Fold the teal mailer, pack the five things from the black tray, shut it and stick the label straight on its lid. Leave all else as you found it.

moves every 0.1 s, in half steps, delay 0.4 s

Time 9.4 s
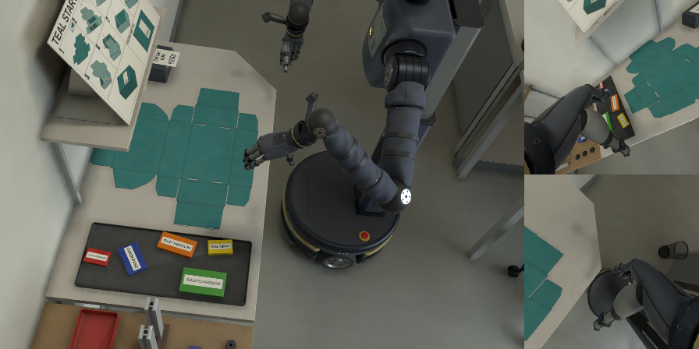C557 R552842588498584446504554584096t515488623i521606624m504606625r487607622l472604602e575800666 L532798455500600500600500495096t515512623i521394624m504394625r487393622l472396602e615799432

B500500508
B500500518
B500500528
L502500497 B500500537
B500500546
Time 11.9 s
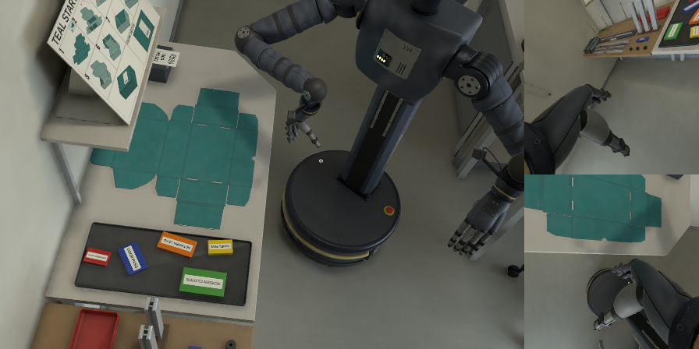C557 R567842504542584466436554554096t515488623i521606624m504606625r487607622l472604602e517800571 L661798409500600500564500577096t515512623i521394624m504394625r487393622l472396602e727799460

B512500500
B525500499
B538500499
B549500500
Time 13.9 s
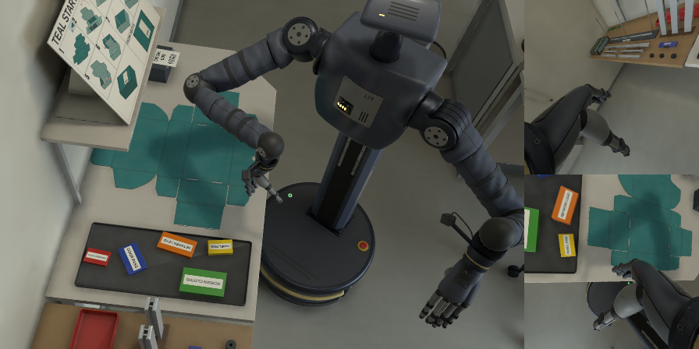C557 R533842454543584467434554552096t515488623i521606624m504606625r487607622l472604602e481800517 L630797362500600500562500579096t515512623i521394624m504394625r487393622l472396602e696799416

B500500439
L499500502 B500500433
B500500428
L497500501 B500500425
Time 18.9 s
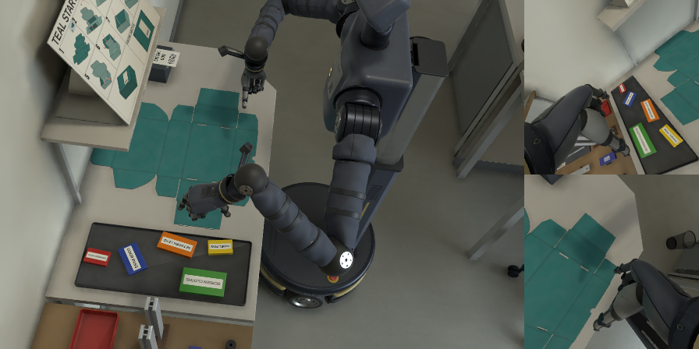C557 R518842545494584446509554583072t515488623i516606624m506543574r490540568l479539561e546800622 L490798414500600500599500489072t515512623i515395624m506457575r490460566l478461560e571799386

R501506498t500511501i500489501 L511528525506478494500t500489502i500517500
R500512496t500511501i500489501 L520560552511456486500t500489501i500516497
R501516494t500512500i500487497 L526574566513446482500t500488500i500512492e504510505
R501516494t500509497i500487489 L525574568515444483500t500491497i501512484e500492496
R501516494t500511490i500486483 L526576566516442481500t500490491i501511486e494476487
R501516494t501512483i501489486 L527576565516442481500t500488483i501510491e481474489
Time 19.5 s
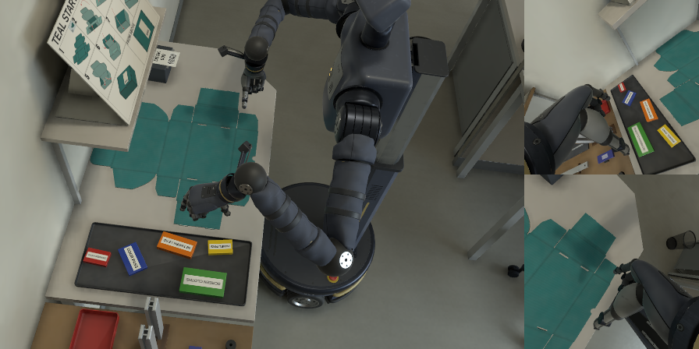C557 R518843545494584446509554583066t515491624i516601625m506543574r490540566l479539560e546801622 L491800416502600502600498496064t515509624i515403625m506457575r490460566l478461560e572800386

R500516493500498500500t501509486i501492493 L528576563516442481500t500490485i500502498e473496503
R500516493t500510491i500497498 L529576564516442481500t501490490i501503500e467516516
R501516494t499504497i500497500 L528576566516442481500t500497501i501506498m500500499r500500499l501500499e466524522
R501516494t500503499 L527576567516444481500t500499499i500502500r499500500l501500500e466528526
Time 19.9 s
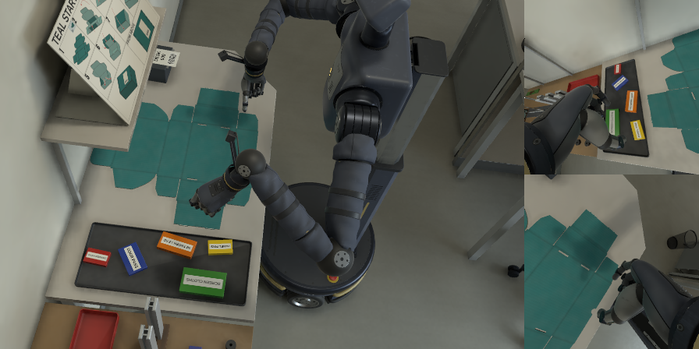C557 R519846544495584446509554583040t515507621i516581615m506543574r490540566l479539560e546802621 L497817432512598516592483536039t516493622i516423610m506457575r490460566l478461560e571799386

R502514492i500498499 L528578566516444481500t500498499i500502500r499500500e469532528
R502516492t501505499i501495498m500500498r500500498l500501498 L528578566515442483500t501490495i501506498m500500498r500500498l500499498e474532529
R502520489502500501500t500500499i500499500m500501500r500501500l500501500 L528578563512446484500t501498499i500498500m500500501r501500500l500499500e481540535
R500526484504498500500t500503499i500497500m500500499r500500499l500500499 L527576560506452485500m500500501e493556547
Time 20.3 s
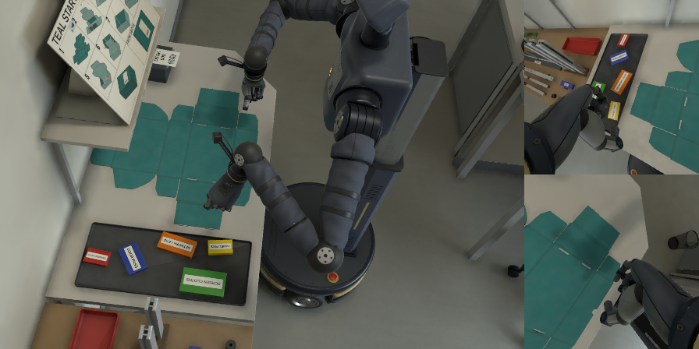C557 R519850542495584446508554584025t516519607i516574608m506543574r490540566l479539560e546804620 L504834446515593533565466568024t516481607i517428607m506457574r490460566l479461560e565800388

R500538472509498501500t500499500i500502501m500500501r500500501l501500501 L523574548493464491500t500503501l500500501e495562555
R500552461514500499500e485538440 L516572535480478498500
R501560452517502499500e489550424 L510566527474490501500
R501558452517500499500e493546421 L507558520471498502500
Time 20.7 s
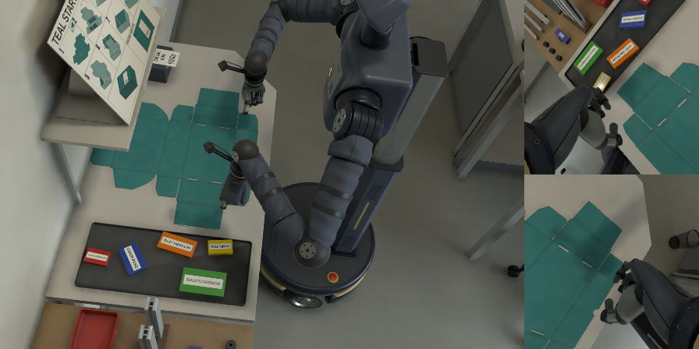C557 R519854540495584446508554584020t517522606i517570607m506543573r490540565l478539558e546806618 L510851461509587548527451583016t517476605i517433606m506457573r490460565l479461558e559808395

R502536469512500500500e497526450 L506536510480500502500
R502512489
hold
R502500501500500500500
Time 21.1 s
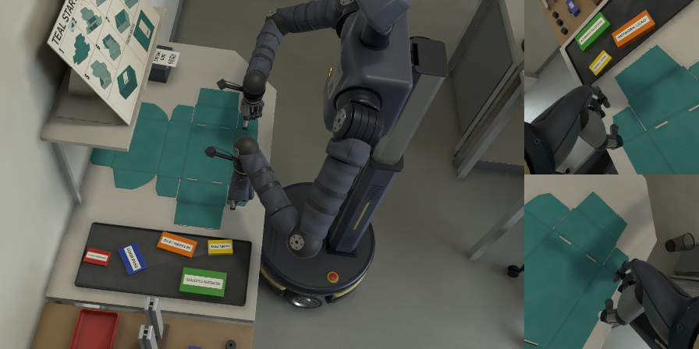C557 R519865532496589455508546589022t517521606i517572607m506543574r490540566l479539559e543814606 L513867470504592539508461592022t517479606i517427607m506457574r490460566l478460559e557821408

R498502499 L500502500
R495522488507500500500 L498514499493500500500
R494544478514500499500 L497526498486500501500
R494550478514500499500 L497526498486500501500
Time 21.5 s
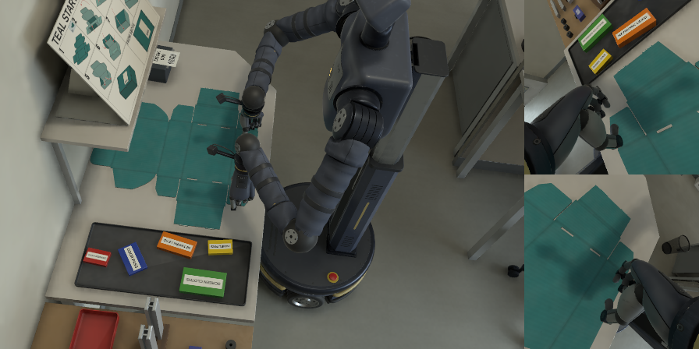C557 R519870529496591459508541591022t517521606i517572607m506543574r490540566l479539559e543817599 L514871471503595531509469595022t517479606i517427607m506457574r490460566l478460559e556823412

R496544484510500499500 L498522499490500501500
R500534493505500499500 L499518502495500501500
R501526498 L499512502
R500514500 L502506501
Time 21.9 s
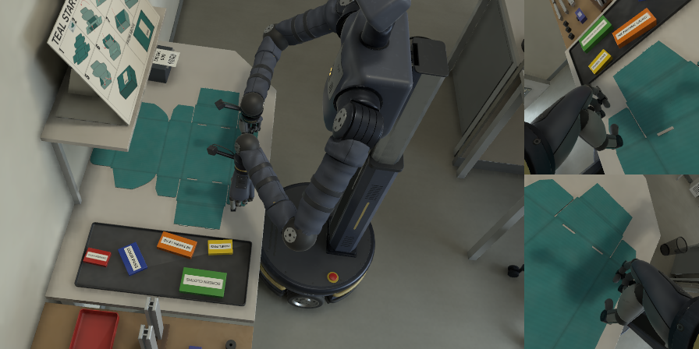C557 R519875526497593464508536593022t517521606i517572607m506543574r490540566l479539559e542818594 L514874470503597526509474596022t517479606i517427607m506457574r490460566l478460559e555824414

hold
Ri499502501
L498500499
hold
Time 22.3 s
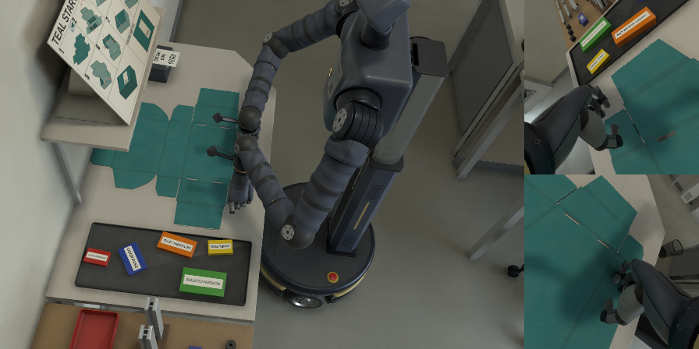C557 R518882525497595469509531595022t517521606i517571607m506543574r490540566l479539559e542821589 L513878470502598521509479597022t517479606i517427607m506457574r490460566l478460559e554825416

Ri499502502
R500508500
R500510500
Ri499503502 L499506502497500501500
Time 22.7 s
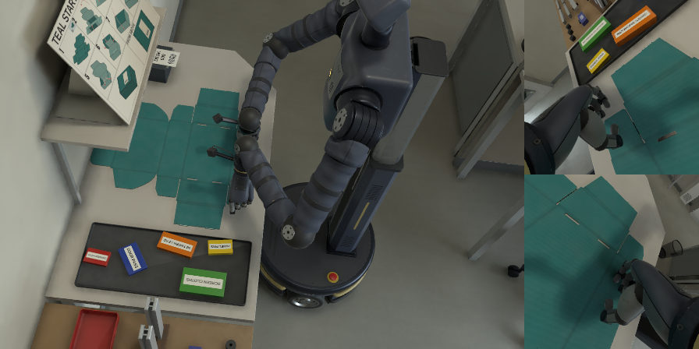C557 R518883524497595470509530595022t517521606i517572607m506543574r490540566l479539559e542821588 L513879470502598521509479597022t517479606i517427607m506457574r490460566l478460559e555825416

L501520503493500500500
Ri499504503 L501526505
L501524505
L501518510498500499500
L502508524
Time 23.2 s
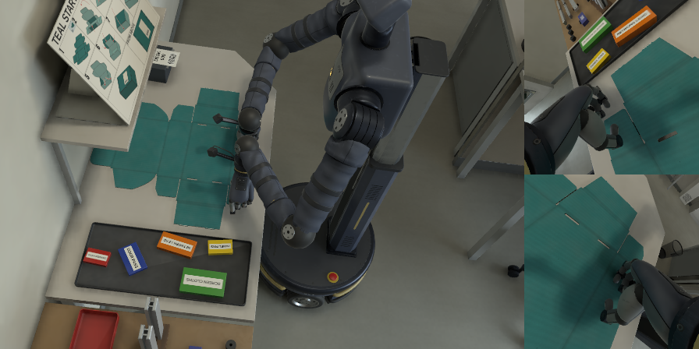C557 R518883525497595470509530595022t517521606i517571607m506543574r490540566l479539559e542821588 L513880470501598520509480598022t517479606i517427607m506457574r490460566l478460559e555826417

Ri499504503 L502498529500500500500
L500490516502500501500
Ri499505503 L499480506507500500500i500503500
L499472506513500498500e498490485
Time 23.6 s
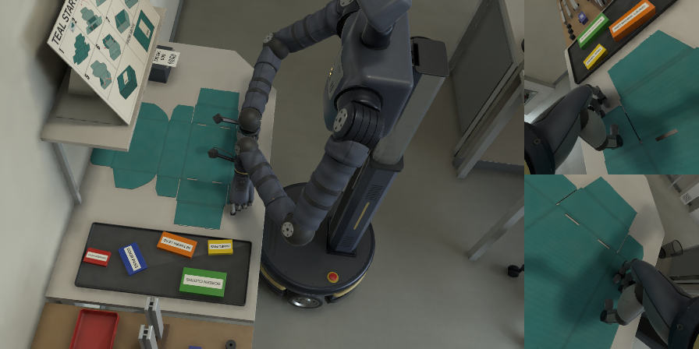C557 R518883524497595470509530595022t517521606i517572607m506543574r490540566l479539559e542821588 L514884472502599517509483598022t517479606i517427607m506457574r490460566l478460559e555828419

Ri499505504 L499468509515500498500i500505499e497490482
Ri499505504 L500466512517500499500i500506499
L499476502514500499500i501507499
L498496480510500499500i501508499
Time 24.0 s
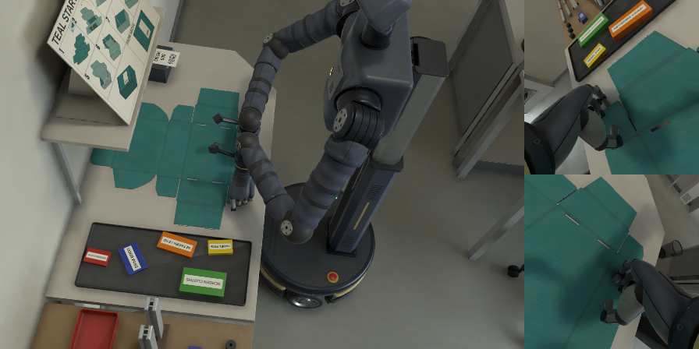C557 R518882524497595470509530595022t517521606i517572607m506543574r490540566l479539559e542821588 L514881474502598520509480598024t517479606i516424608m506457574r490460566l478460559e554828421

L496518467
L495540476500500500500i500499500
Ri499507503 L498540499501500498500i500497500
L502518524505500499500
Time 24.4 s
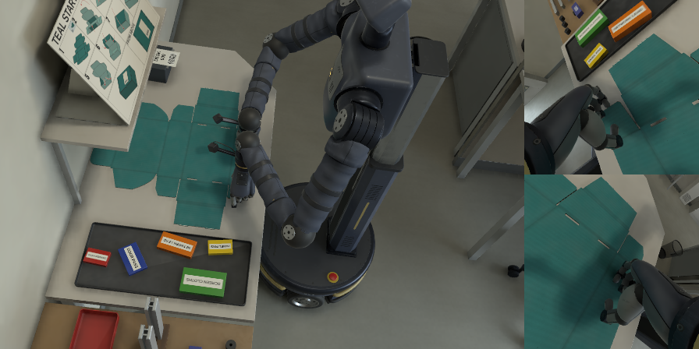C557 R518882524497595470509530595022t517521606i517572607m506543574r490540566l479539559e542821588 L514875475502595530508470595022t517479606i517428608m506457574r490460566l478460559e555826417

L501490533512500500500
L499464530516500500500
Ri499506504 L499450532522500499500e494492494
R502512501 L500444547524502498500i500506499
